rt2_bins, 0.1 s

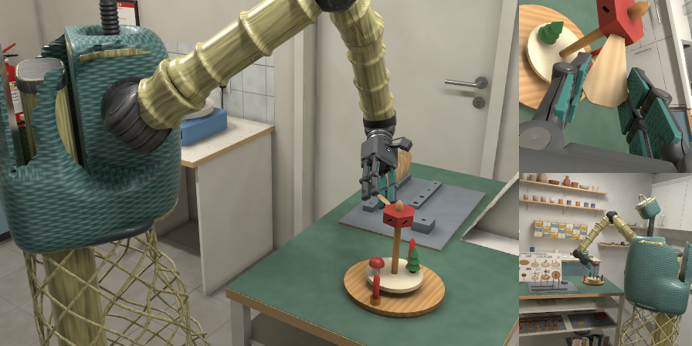R 582 -421 1071, -40 -73 -55, -82 3 57, 42. Base. Camera -107 -1533 1667, 31 87 -39, 94 -34 -2

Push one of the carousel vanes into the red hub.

0 121 127 128 127 128 147 182 128 128 128
